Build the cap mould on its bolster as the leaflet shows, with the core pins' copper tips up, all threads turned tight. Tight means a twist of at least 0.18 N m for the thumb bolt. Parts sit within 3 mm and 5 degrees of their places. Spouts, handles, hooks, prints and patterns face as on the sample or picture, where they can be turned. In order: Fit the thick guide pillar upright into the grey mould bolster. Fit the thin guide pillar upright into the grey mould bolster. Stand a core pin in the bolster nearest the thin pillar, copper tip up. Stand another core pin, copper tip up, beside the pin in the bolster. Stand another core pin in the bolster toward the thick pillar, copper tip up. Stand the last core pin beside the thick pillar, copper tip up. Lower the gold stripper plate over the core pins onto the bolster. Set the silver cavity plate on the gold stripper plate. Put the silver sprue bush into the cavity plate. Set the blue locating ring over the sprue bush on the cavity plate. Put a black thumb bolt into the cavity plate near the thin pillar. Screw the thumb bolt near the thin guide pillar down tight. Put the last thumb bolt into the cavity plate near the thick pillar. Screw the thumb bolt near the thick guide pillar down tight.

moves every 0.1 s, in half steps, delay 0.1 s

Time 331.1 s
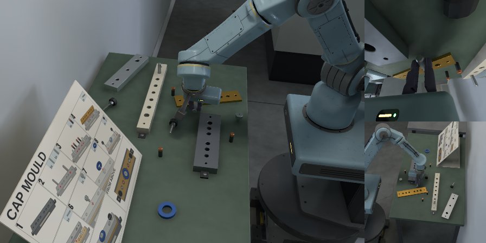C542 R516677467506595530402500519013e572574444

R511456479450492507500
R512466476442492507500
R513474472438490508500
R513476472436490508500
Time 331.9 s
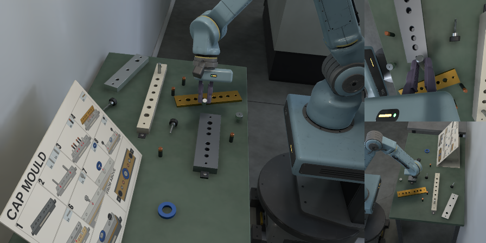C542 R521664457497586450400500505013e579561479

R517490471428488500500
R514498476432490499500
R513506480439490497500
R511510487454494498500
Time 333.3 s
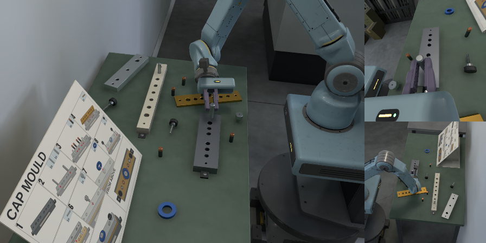C542 R526665449505535406400500494013e562576504

R499510498
R499514498
R499518498
R499518498
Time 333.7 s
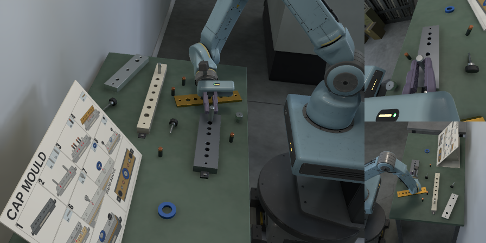C542 R525668449505535406400500494013e561577504

R500516500
R500514500
R500512500
R500512500501500502510
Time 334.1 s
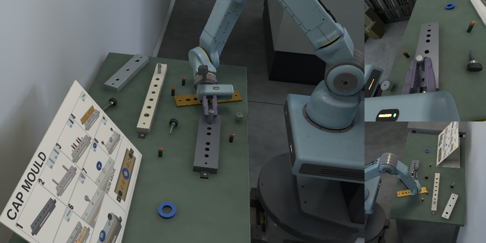C542 R525671449505534406400500494013e559580505

R500512500502500501507
hold
hold
R500500500500500500500
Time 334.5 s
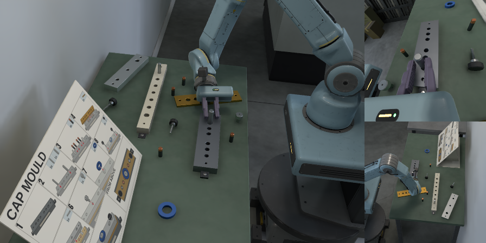C542 R525672449505535406400500495020e558581505

R500498500
R498494501
R498484499
R498476499
R498470501
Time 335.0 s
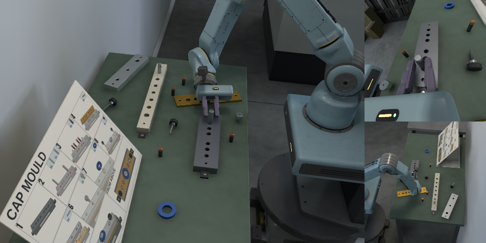C542 R525671449505535406400500495020e559580505

R498468501
R500474500
R502482499500500500480
R506492500
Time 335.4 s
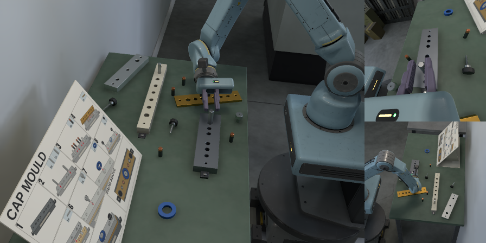C542 R525664449505535406400500494020e563576503

R513498501
R513500501
R508500500
R504504501
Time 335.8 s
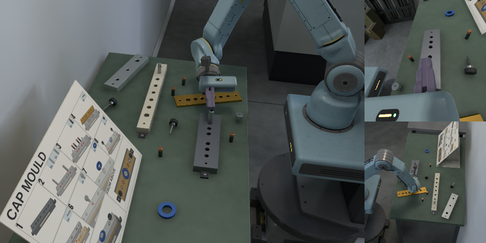C542 R527663449505535406400500495000e564574503

R500508500
R500516500
R500524500
R501534502
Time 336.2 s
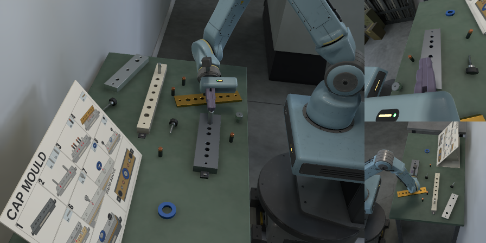C542 R527664449505534406400500495000e563575504

R500538500
R502540499
R502536501
hold
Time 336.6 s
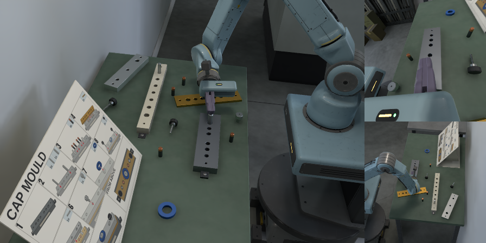C542 R527667449505532405400499495000e560578505

hold
R501514502
R499502502
R493480512508502500500
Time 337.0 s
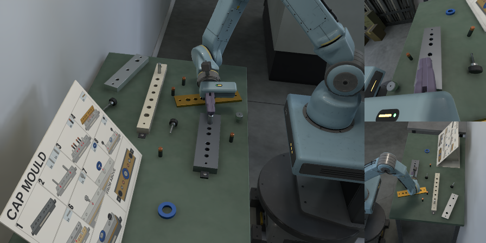C542 R527668449505532405400499495000e561578505

R484458525506504500514
R470454545508512500500
R455464565512520499500
R446474580518528499500
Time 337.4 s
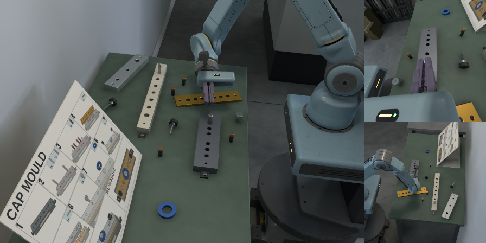C542 R523661454501538407400500499008e567572504

R438482588524536498500
R437490591528546495500
R435496593532554489500
R436500595537562484500
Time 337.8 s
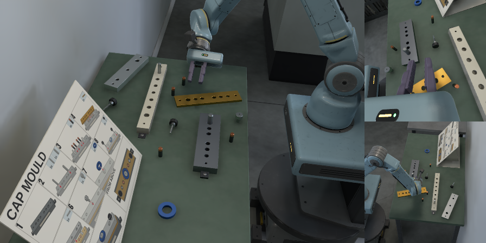C542 R511656473479553418403500525020e573567503

R439504590536566480500
R449506582533564477500
R456510576530562474500
R461510566526558473500
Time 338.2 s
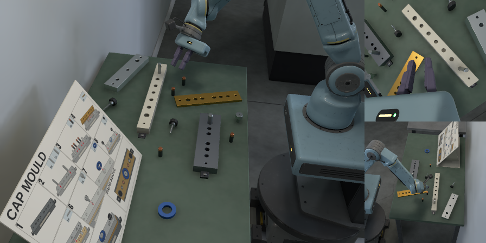C542 R499657493457575450425501566020e576563495

R468512560522556472500
R471516557519556468500
R472522553516556467500
R476526543513550470500
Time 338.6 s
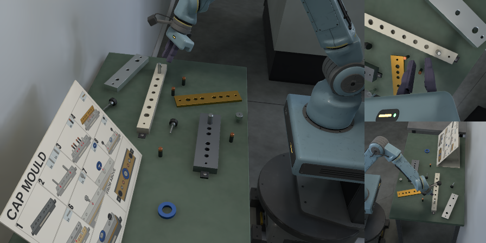C542 R491659507461590481459501591020e571566484

R485522531509534477500
R494516516503518487500
R498510507501508496500
hold
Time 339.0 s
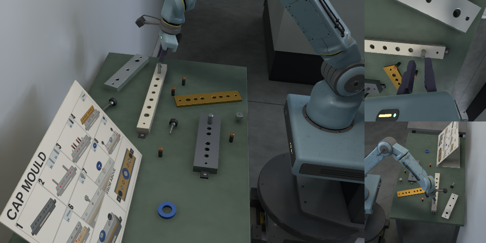C542 R488663514474596496485501599020e561574477

hold
hold
R499506498
R498514499
R498526499
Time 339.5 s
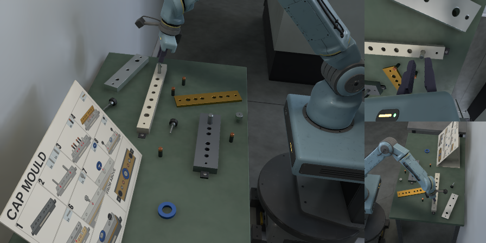C542 R488664514474597496486500599020e561574477

R498534499
R498532499
R497524497
R499514496
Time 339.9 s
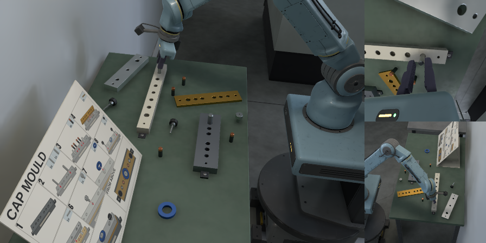C542 R487670514474597496486500599020e558577477

R499508496
hold
hold
R500500500502500499480
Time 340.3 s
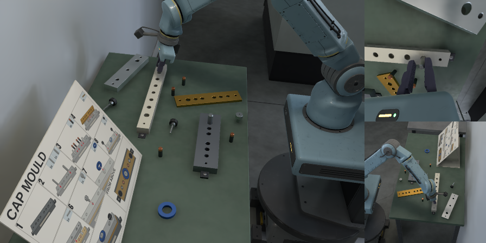C542 R487672513474597496486500599020e557578477

hold
hold
hold
hold
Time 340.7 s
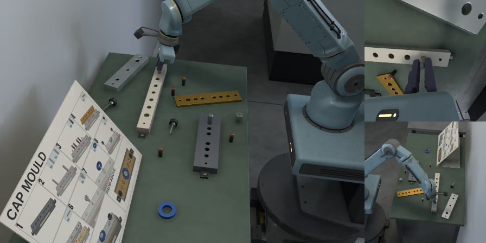C542 R487672513474597497486499599010e557578476

hold
hold
hold
R500492500
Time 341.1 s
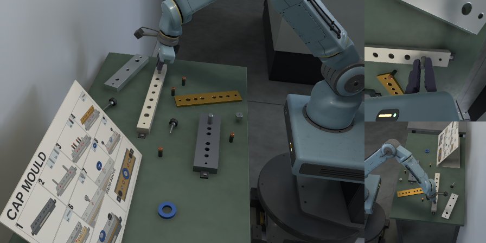C542 R487672513474597497486499599009e557578476

R502482499
R502468493
R504458484500498500500
R513454463500492500500
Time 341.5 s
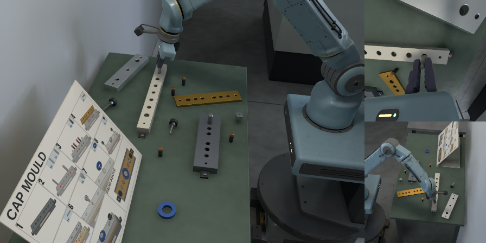C542 R487669512474597497486499599009e559576476

R524458440499488498500
R530466416500486500500
R534474402500484500500
R537482397500480500500
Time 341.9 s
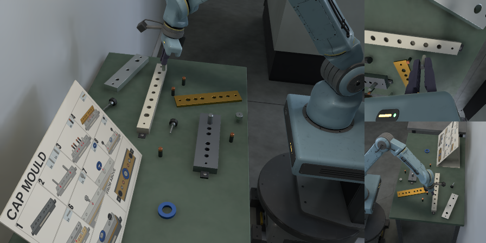C542 R491660500475597495478500598009e567569470

R539488395499480498500
R539492397499480498500
R539494395500480500500
R539498395500482500500
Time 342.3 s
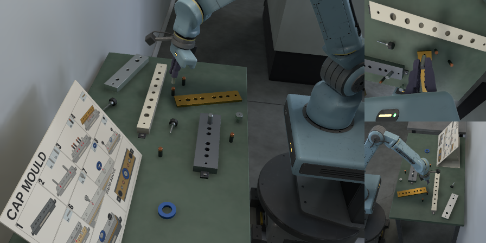C542 R500657478476597491464500593009e578564462

R539502395500482500500
R541504394500480500500
R541504394498480499500
R537508397498480499500
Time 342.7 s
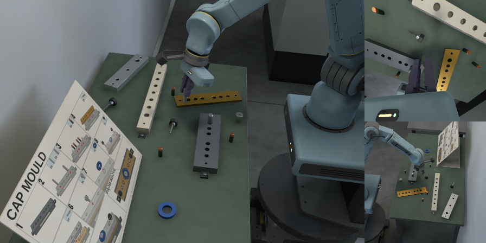C542 R508657454477597488451499587009e587561455

R537512397500480500500
R537518397500480500500
R535524404500482500500
R531530420500486500500
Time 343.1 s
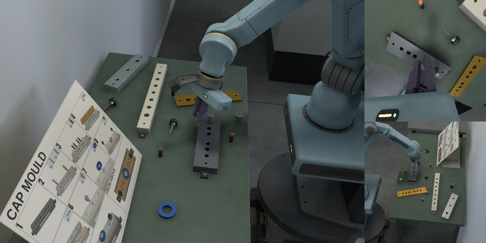C542 R516659432480597485438500579009e592561448

R525532436500488500500
R515526461
R507518480498496501500
hold
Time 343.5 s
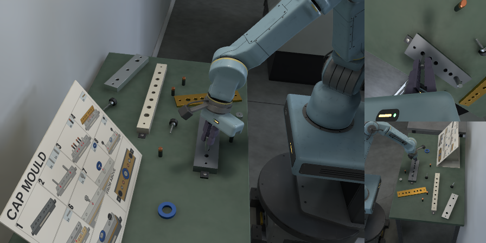C542 R521666418481597483432500573009e592564441

R500502500
hold
hold
R500502500
R501506502
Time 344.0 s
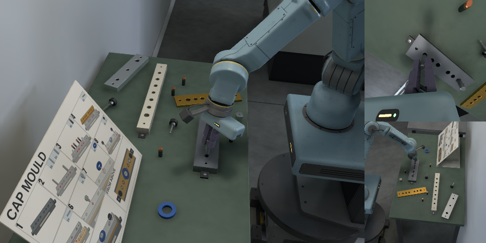C542 R522667417481597482431500573009e591564441

R499512502
R498514501502500499500
R500514500
R500514500
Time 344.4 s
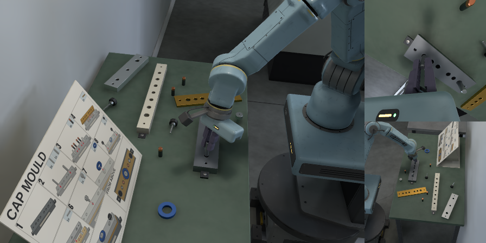C542 R521670417481597483431500573009e590565441

R500512500
R500512500500500500510
R500512500500500500508
hold
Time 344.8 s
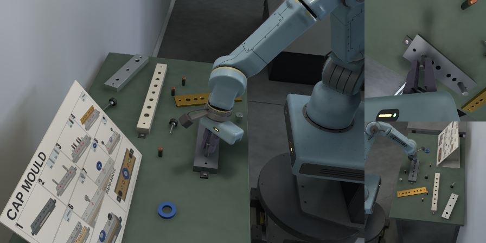C542 R521671417481597483431500573017e589565440

hold
hold
R498496501
R499490502
R499476502
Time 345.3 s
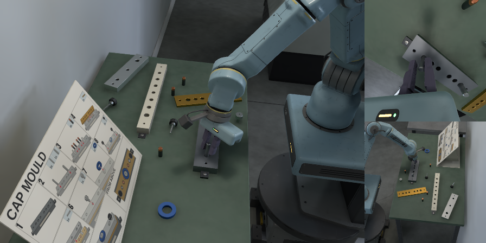C542 R521671417481597483431500573017e589566440

R498468501
R498470501
R500478500499500498483
R503488495
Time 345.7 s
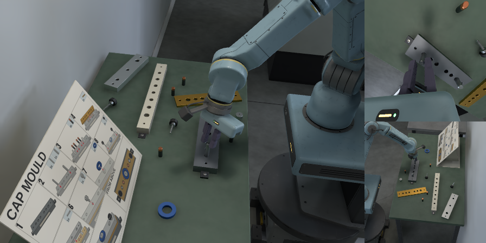C542 R521665418481597483431500573017e592564442

R503496489
R501500489
R500502494
R501506496
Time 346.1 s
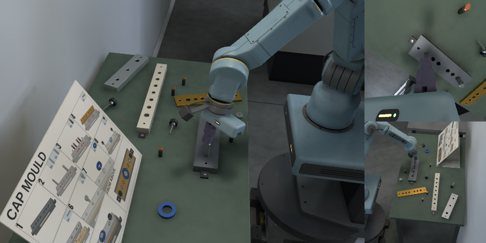C542 R521664416482597483431500573000e593563441

R501512498
R500520500
R501532502
R502544499
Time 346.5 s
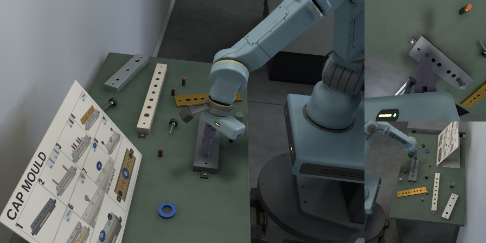C542 R521666416481597482431500573000e592564441

R502550499
R502550499
R502544499
hold
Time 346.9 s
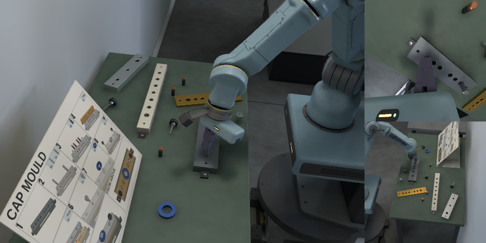C542 R521669415481596481431500573000e590565440

hold
R502530501
R501518502503500497500
R492498502
R479478506503500497514
